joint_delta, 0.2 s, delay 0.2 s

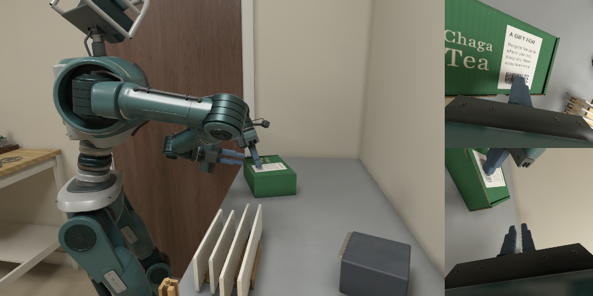R joints 82 24 -125 134 -6 -114 32, 420 -108 160, 96 -9 -25, 25 -2 97, 12. L joints 64 26 -73 92 65 -69 57, 517 18 93, 23 -37 -90, -12 -93 35, 0. Torso joints 447. Base. Camera 219 -963 434, 16 95 -26, 98 -18 -4

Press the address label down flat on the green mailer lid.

R501500501500501500499545 L537572543574569438491540
